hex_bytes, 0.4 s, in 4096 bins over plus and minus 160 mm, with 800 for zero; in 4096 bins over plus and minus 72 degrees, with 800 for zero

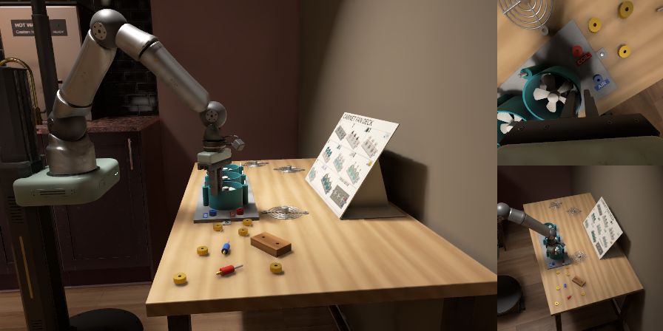R -102 302 975, 0 100 -1, -47 -1 -88, 14. Camera 374, 0 23 97, 100 2 0

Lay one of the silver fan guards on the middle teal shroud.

96075B66C8008027A7DF2
